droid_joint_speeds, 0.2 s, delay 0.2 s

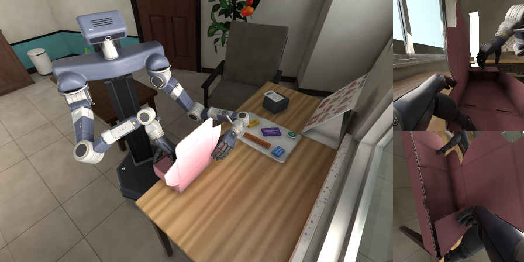R joints -1 71 -64 87 36 -94 7, 505 67 876, 26 -37 -89, 59 79 -16, 75, tips 15 -6 124, 21 84 125, 4 84 125, -12 83 122, -28 85 109. L joints 54 44 -22 56 92 -101 -48, 500 324 819, -5 -74 -67, -75 46 -47, 96, tips 20 13 122, 20 -101 125, 4 -106 125, -13 -107 121, -28 -104 102. Torso joints 446. Base. Camera 1073 -36 1621, -65 30 -70, 44 90 -2

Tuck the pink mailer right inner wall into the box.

[0.27, -0.06, -0.03, 0.08, 0.30, 0.44, -1.00, 0.90, 0.005, 0.106, -0.031, -0.005, -0.054, -0.016, 0.000, -0.036, -0.006, 0.000, 0.000, 0.000, 0.000, 0.000, 0.000, 0.00, 0.00, 0.00, 0.00, 0.00, 0.00, 0.00, 0.00, 0.000, 0.000, 0.000, 0.000, 0.000, 0.000, 0.000, 0.000, 0.000, 0.000, 0.000, 0.000, 0.000, 0.000, 0.000, 0.000, 0.000, 0.000, 0.00]
